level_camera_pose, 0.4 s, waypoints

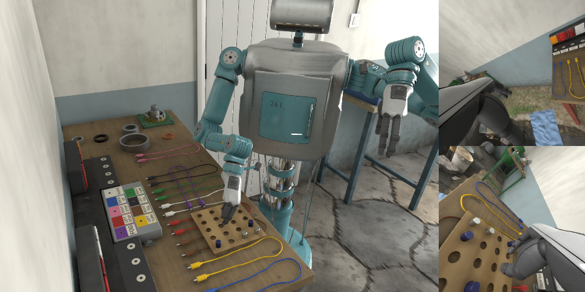R 35 671 757, -27 96 -2, 1 -2 -100, 12, tips 15 27 124, 15 66 125, 7 43 74. L 414 363 705, 0 100 0, 30 0 95, 96, tips 15 12 123, 21 -106 124, 4 -106 125. Base. Camera 1578, 1 49 87, 100 -3 0
R509668439473596498501498400012t500500500i500500500m500500500 L603591426500600500530500595096t500500500i500500500m500500500 B500500500

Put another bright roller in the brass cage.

R523670431474596493514497401013
